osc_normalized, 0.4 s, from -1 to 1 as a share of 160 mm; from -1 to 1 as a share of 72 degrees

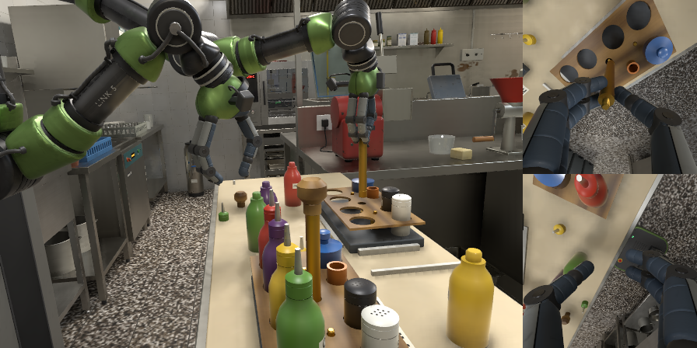R 419 -219 1106, 0 0 -100, -88 -48 0, 38, tips 0 -28 145, 12 27 147, -12 26 146. L 719 -31 1121, -2 -2 -100, 69 73 -3, 7, tips 0 12 144, 12 -11 146, -12 -12 146. Base. Camera 415 -814 1238, 9 97 -23, 99 -11 -5

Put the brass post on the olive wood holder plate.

[0.000, 0.000, 0.000, 0.000, 0.000, 0.000, 0.40, 0.000, 0.000, 0.000, 0.000, 0.000, 0.000, 0.000, 0.000, 0.000, -0.008, -0.007, -0.092, 0.000, 0.000, 0.000, 1.00, 0.000, 0.000, 0.000, 0.000, 0.000, 0.000, 0.000, 0.000, 0.000, 0.000, 0.000, 0.000]
